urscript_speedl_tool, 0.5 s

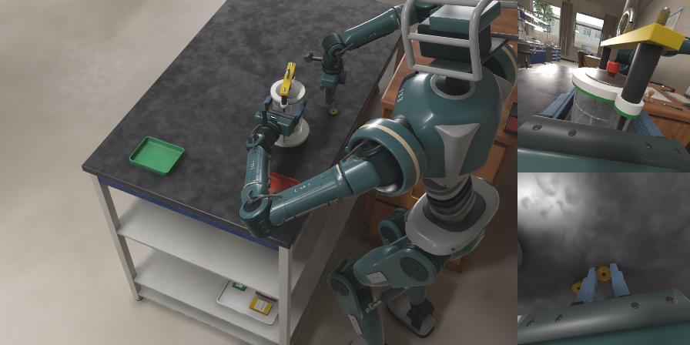R 200 1394 1522, 1 100 0, 32 0 95, 24. L 56 1267 1375, 42 -1 91, 91 0 -42, 89. Base. Camera 1415, -2 76 65, 100 3 0

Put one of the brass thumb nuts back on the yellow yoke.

speedl(in_tool([0.001, 0.001, -0.178, 0.00, 0.00, -0.91]), a=5) # right
rq_move(222) # right
speedl(in_tool([0.000, 0.000, 0.000, 0.00, 0.00, 0.00]), a=5) # left
rq_move(70) # left
set_base([0.000, 0.000, 0.000])
